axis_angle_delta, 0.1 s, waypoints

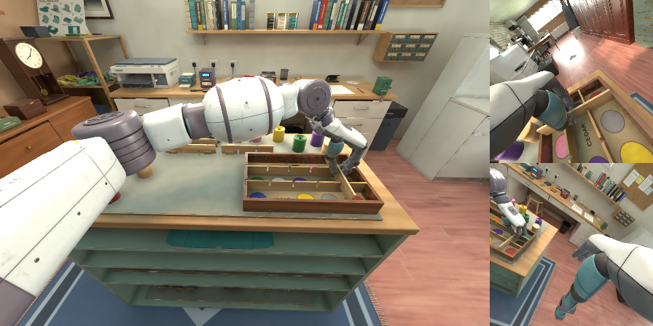R 511 -557 336, 0 0 -100, 100 0 0, 119, tips 21 -14 152, 30 130 154, 6 130 155. L 710 -253 74, -1 -8 -100, -4 100 -8, 1, tips 21 -46 153, 29 -67 155, 6 -68 154. Base. Head 4 38. Camera 262 6 429, 79 6 -61, 7 -100 0

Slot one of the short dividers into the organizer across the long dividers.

right position: 0.0 0.0 0.0; thumb: 0.0 0.0 0.0; index: 0.0 0.0 0.0
left position: 0.0 0.0 -1.1; rotation: -0.16 0.98 0.14 1.3; gripper: 0.1; thumb: 0.0 -0.9 -0.3; index: 0.1 0.5 -0.2; middle: 0.0 0.3 -0.1
base: 0.0 0.0 0.0
head: -0.2 0.0
